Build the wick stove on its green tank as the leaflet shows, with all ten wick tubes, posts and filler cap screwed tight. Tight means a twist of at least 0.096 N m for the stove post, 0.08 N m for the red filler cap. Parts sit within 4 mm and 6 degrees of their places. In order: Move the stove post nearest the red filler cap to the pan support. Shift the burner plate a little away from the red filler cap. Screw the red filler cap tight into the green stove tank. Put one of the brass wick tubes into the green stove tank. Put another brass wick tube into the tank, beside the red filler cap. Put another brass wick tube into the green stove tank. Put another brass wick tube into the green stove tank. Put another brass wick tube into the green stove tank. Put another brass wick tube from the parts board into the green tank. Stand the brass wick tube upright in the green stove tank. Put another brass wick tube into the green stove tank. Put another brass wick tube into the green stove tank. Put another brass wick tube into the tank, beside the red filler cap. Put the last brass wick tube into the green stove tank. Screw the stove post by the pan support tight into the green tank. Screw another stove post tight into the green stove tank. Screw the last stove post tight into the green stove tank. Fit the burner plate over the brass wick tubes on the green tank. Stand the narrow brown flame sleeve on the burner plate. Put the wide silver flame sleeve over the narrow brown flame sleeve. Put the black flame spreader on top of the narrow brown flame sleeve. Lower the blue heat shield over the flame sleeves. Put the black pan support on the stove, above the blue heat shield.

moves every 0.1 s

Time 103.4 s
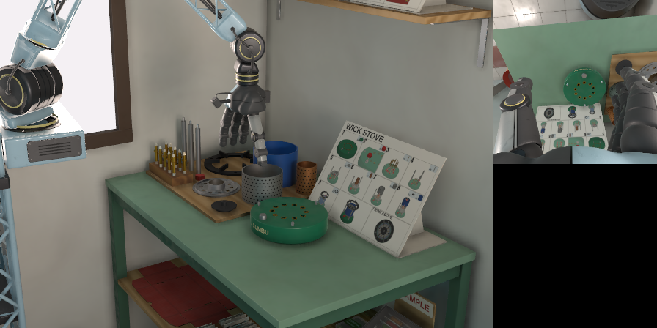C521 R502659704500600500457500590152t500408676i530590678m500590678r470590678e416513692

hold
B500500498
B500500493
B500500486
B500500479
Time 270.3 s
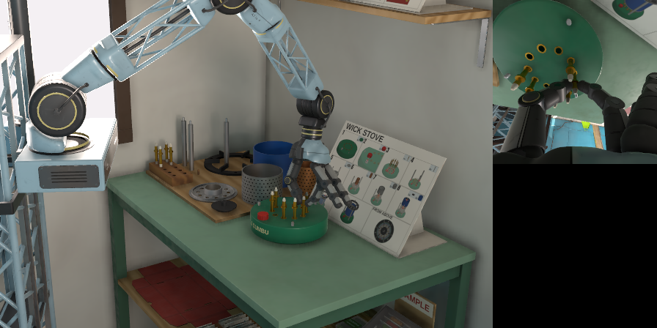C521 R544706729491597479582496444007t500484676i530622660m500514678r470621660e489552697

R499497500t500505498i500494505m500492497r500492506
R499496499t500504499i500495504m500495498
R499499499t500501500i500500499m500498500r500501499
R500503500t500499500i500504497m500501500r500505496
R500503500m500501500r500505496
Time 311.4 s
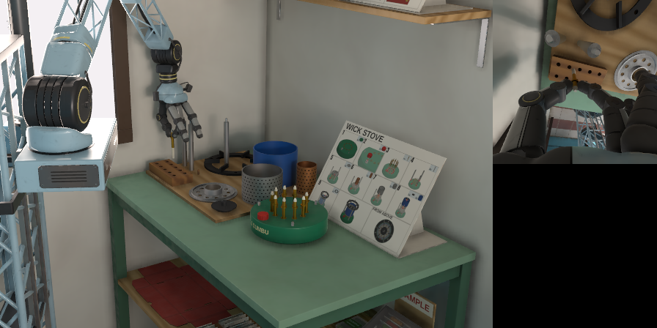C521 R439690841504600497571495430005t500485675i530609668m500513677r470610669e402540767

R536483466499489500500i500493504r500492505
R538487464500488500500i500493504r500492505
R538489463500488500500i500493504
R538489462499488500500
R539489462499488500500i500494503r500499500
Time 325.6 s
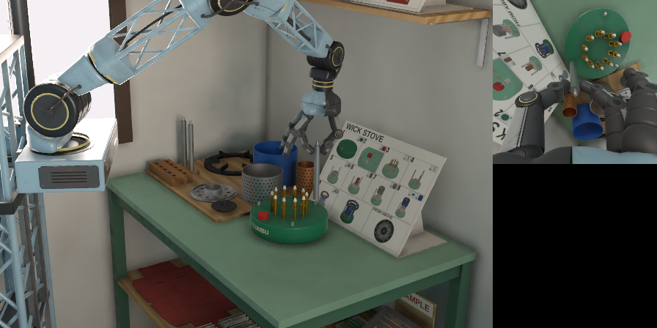C521 R554674749496600499400496492012t500480675i530594676m500516677r470595676e489548675

R500503499
R500503499
R500503500
R500504500
R500505500
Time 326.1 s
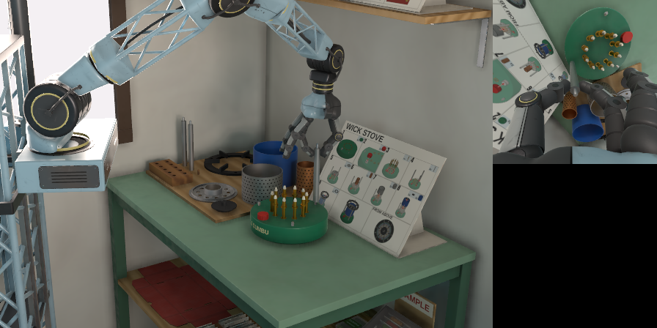C521 R554676749496600499400495492012t500480675i530594676m500516677r470595676e490549675

hold
R499501500
hold
hold
R501501501501500497500
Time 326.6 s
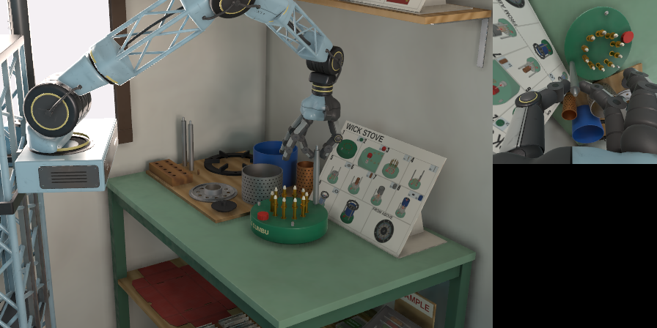C521 R554677749496600499400496492012t500480675i530594676m500516677r470595676e490549675

R501502501501503495500t500510497m500485494r500499500
R500501501500518497500m500487495
R500501501500535499500t500510497
R500501500500544500500e493491515
R500501500500547500500m500487495
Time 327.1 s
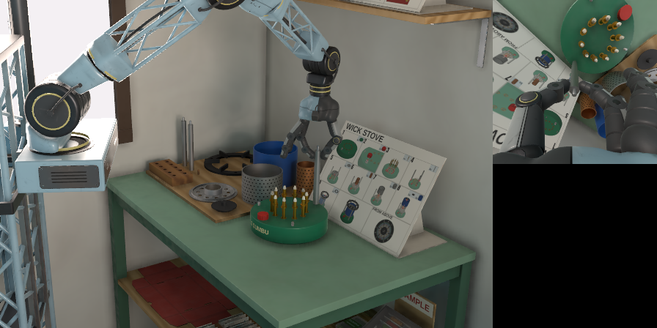C521 R554677750500600500406500535013t500480676i530594676m500516677r470594676e487545680

R500501500500547500500
R500501500500547500500
R499501500500547500500
R499501500500548501500
R499501500500548501500
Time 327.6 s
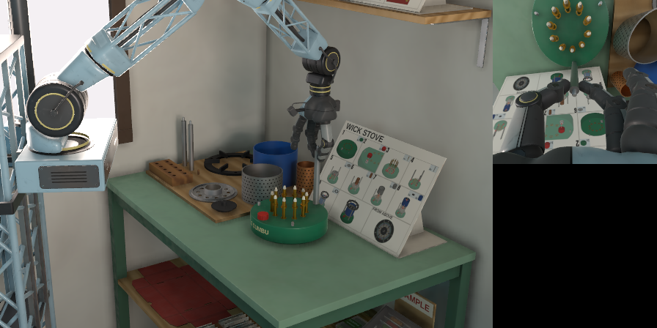C521 R554677750500600500470500595013t500480676i530594676m500516677r470594676e482540690

R499501500500548500500
R499501500500549500500
R499501500500549501500
R499501501500549501500
R499501501500549500500
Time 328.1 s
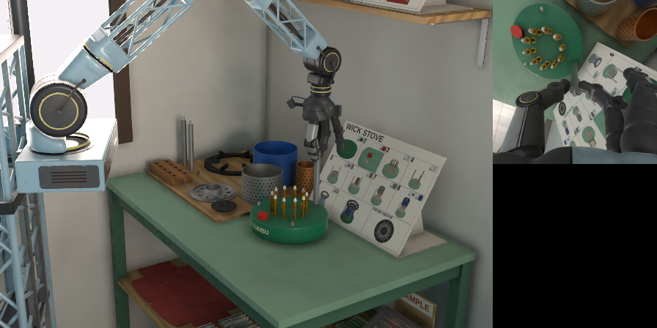C521 R555677750500600501558500581013t500480676i530594676m500516677r470594676e477537701

R498501501500549500500
R498501501500548500500
R499501501500548501500
R499501501500549501500
R499501502500549500500
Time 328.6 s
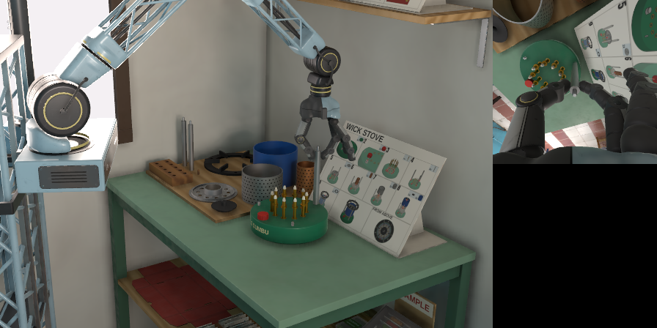C521 R555677749500600501600500502013t500481676i530594676m500516677r470594676e472536711

R499501502500549500500
R499501502500548501500
R499501502500548501500
R499501501500549500500
R499501502500549500500
